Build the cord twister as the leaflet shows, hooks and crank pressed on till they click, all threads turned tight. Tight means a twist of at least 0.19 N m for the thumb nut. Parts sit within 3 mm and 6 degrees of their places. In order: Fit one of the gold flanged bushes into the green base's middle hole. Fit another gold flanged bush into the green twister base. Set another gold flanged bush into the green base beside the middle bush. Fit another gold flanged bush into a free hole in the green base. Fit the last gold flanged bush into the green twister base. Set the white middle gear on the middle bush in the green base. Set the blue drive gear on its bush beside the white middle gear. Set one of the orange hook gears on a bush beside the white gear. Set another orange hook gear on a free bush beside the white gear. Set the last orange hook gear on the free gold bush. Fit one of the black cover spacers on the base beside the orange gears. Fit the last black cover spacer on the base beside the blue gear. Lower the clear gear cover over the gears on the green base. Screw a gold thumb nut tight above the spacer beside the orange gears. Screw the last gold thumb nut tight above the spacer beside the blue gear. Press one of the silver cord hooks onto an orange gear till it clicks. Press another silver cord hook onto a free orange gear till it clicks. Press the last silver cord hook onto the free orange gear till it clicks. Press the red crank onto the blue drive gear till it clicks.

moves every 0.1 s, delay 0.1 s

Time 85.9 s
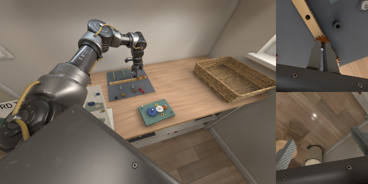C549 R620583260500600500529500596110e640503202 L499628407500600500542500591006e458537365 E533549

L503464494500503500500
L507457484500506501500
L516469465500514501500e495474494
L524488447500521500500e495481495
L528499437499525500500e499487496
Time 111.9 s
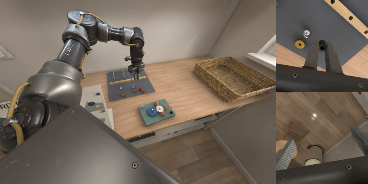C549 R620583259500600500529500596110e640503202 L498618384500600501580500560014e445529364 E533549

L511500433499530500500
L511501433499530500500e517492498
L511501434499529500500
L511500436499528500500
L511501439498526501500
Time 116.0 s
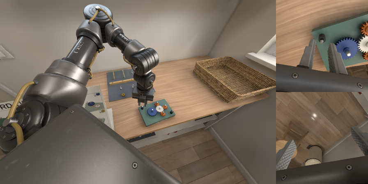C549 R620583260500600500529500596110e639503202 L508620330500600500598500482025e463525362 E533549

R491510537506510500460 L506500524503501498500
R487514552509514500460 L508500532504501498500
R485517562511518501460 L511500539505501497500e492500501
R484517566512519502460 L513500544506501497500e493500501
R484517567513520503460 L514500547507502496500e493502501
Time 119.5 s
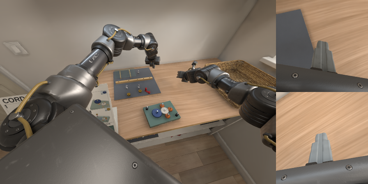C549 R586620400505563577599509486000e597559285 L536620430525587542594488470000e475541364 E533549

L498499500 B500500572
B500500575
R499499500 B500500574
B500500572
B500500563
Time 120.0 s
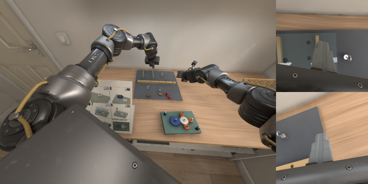C549 R585619400505563577599509486000e597558285 L535620430525587542594487470000e476541364 E533549

R501500499 B500500553
R502500498 B500500540
L503499498 B500500526
R503500498 L503500499 B500500511
L504500499
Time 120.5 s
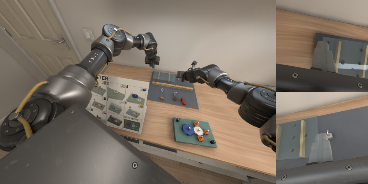C549 R586619400505563577599508486000e596558287 L536620430525587542594487469000e473541363 E533549

R503500499
hold
hold
hold
R499506501 L499506500
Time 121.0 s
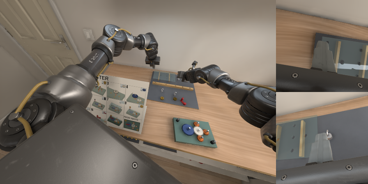C549 R586620400505563577599509486000e597558287 L537620430525587542594487469000e473541363 E533549

R498514501 L498514501
R495524502 L496524501
R494529503500499500500 L495529502500499500500
R495527503 L498527501
R497519501 L501519500
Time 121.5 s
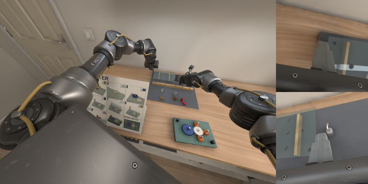C549 R584629401504563577599509487000e593565288 L535630430525587542595487470000e473547364 E533549

R498509501 L503509498
R497503501 L504503497
R495501502 L505500497
R495500502 L505500497
R495500502 L506500497
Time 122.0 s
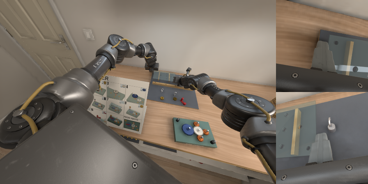C549 R583633402505563577599509487000e588569289 L536634430524587542595488471000e475550364 E533549

R493500502 L507500496
R493500502
hold
hold
R493492501 L506491495
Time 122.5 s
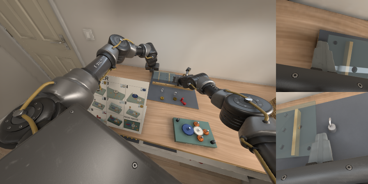C549 R583633402506563577599508486000e587569290 L537634430523587543595489471000e476550363 E533549

R494483497 L506483491
R496476486500497501500 L507476477499500499500
R498476472500495501500 L507476461499498499500
R499483462500493501500 L508482449499497499500
R499491457500492501500 L509491443499496499500e492484500
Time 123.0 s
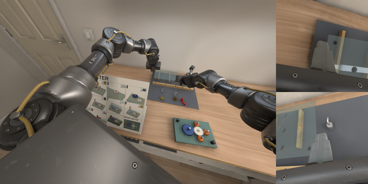C549 R584625392504564577599507489000e604560283 L537625418521587544596489476000e470542364 E533549

R499496457500492502500 L508497442499496499500e499488499
R499497458500492502500 L508498442499496499500e503491498
R498497457500492501500 L508496442499496498500e507492497
R498497456501492501500 L508496441498496498500e514491495
R498497456501492502500 L508496441498496499500
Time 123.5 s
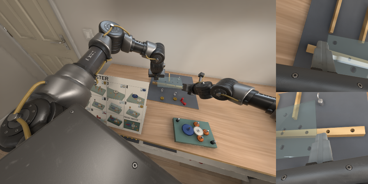C549 R587624369496565576600507499000e625555268 L538624390517587546598489486000e472537363 E533549

R499497457501492502500 L508497441499497499500
R499496457500492502500e526493468 L509497442499497498500e529487488
R498497457500492502500e524494467 L508497442499496498500e537476481
R497496456501492502500e524496465 L507496442499496499500e544470474
R498497456501492501500 L507497442499496499500e546471468
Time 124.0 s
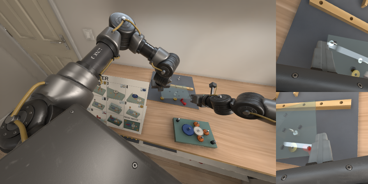C549 R590623349489565576599508508000e636553254 L539623365513587547599489494000e484531358 E533549

R499496456501492501500 L508497442499496499500e546476465
R498497459501492502500 L507497445499496498500e545478461
R497497467501493502500 L506498456500497498500e536484467
R495498477501494502500 L505498469500498498500e524491477
R494499489 L505499483
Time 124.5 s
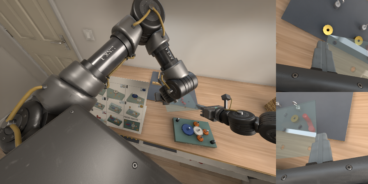C549 R592622328482563575598508517000e647553235 L540622341509587549599489503000e507519340 E533549

R493499498500497501500
R493499501 L504500498
hold
hold
hold
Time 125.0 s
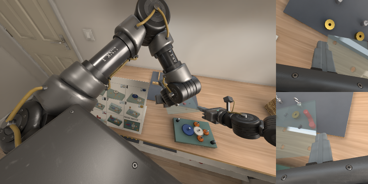C549 R592622327481564575598508518000e647553233 L540622339508587548599489503000e509519338 E533549

B500500499
B500500497
B500500494
B500500492
B500500490
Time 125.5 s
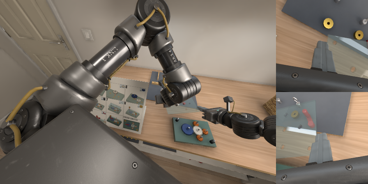C549 R592622327481564575598508518000e647553233 L540622339508587548599489503000e509519338 E533549

B500500488
B500500486
B500500485
B500500484
B500500483
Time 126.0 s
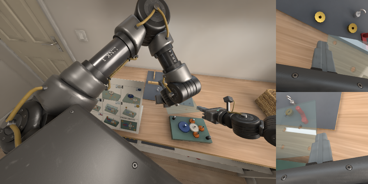C549 R592622327481564575598508518000e647553234 L540622339508587548599489503000e508519338 E533549

B500500482
B500500482
B500500482
B500500483
B500500484
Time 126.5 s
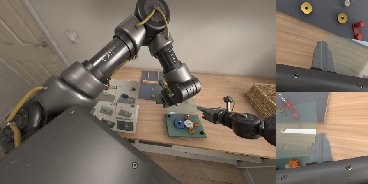C549 R592622327481563575598508518000e647553233 L540622339508587548599489503000e509519338 E533549

B500500485
B500500486
B500500487
B500500488
B500500490
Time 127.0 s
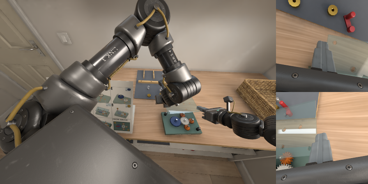C549 R592622327481564575598508518000e647553233 L540622339508587548599489503000e509519338 E533549

B500500493
B500500495
hold
B500500498
B500500496
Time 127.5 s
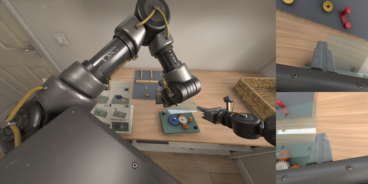C549 R592622327481564575598508518000e647553233 L540622339508587548599489503000e509519338 E533549

B500500491
B500500487
B500500485
B500500486
B500500489
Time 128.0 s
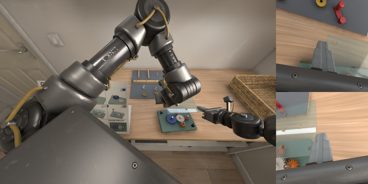C549 R592622327481563575598508518000e647553233 L540622339508587548599489503000e509519338 E533549

B500500494
hold
hold
hold
R491498496 L502498493
R487497490 L498497487
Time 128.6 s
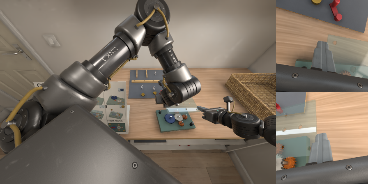C549 R592622327481564575598508518000e647553233 L540622339508587548599489503000e509519338 E533549

R481495480 L493495476e511486481
R477495471 L488495467499500499500e517481472
R474496466500497501500 L485496462e520486470
R474498467 L485498464e519494474
R479503477 L490504474500501498500
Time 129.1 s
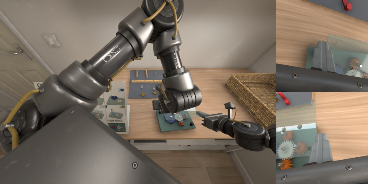C549 R585621315481564575598507519000e649553228 L533621326507587548599489505000e517514327 E533549

R486507488 L497507485
R491506496 L502506493
hold
hold
hold
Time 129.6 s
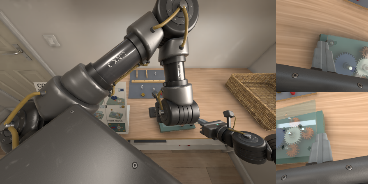C549 R582623309481564575598507519000e649556226 L530623320507587548599489505000e520515323 E533549

R493501501 L504502498
R494504501501497502500 L505505498
R494506501 L505506498
R495506501 L505505497
R494503501500498501500 L505503497
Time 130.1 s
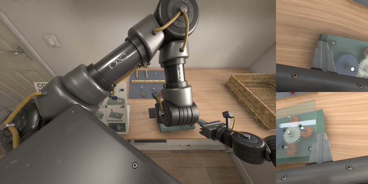C549 R582625309480563575598508520000e649559225 L530625320507587548599489505000e521517323 E533549

hold
L504500499
hold
hold
hold
